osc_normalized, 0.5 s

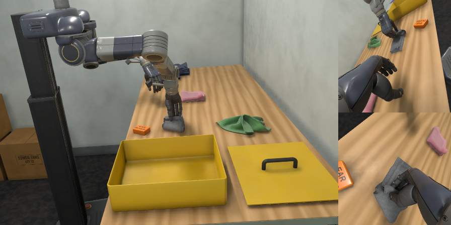R 440 -49 47, -7 -36 -93, 18 91 -37, 6, tips 16 38 123, 21 59 124, 4 60 125, -12 56 122, -28 58 110. L 397 280 99, 2 -7 -100, -38 92 -7, 49, tips 15 -15 124, 21 -79 125, 4 -79 125, -12 -80 122, -28 -82 110. Base. Camera 233 -1414 639, 13 92 -38, 98 -18 -8

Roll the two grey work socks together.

[0.009, 0.041, 0.017, 0.295, -0.054, 0.000, 0.48, -0.003, -0.091, 0.011, 0.001, 0.064, 0.009, 0.000, 0.046, 0.001, 0.000, 0.067, 0.000, -0.001, 0.064, 0.000, 0.000, -0.002, 0.001, 0.000, 0.000, 0.000, -0.03, 0.000, 0.000, 0.000, 0.000, 0.000, 0.000, 0.000, 0.000, 0.000, 0.000, 0.000, 0.000, 0.000, 0.000, 0.000, 0.000, 0.000, 0.000]
